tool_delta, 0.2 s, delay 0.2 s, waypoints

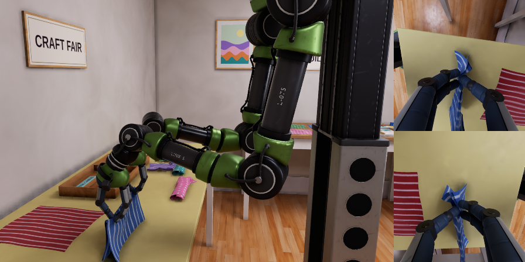R -214 399 1058, 0 100 0, 100 0 -7, 0, tips 0 -7 146, 12 6 147, -12 8 147. L -229 399 852, 0 100 0, -100 0 7, 0, tips 0 9 146, 12 -7 147, -12 -6 147. Base. Camera 1326, 0 18 98, 100 -1 0

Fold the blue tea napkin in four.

R505443482500500501500t500514493i500488495m500489495 L495556481500500500500t500485493i500512495m500512495 B500500500
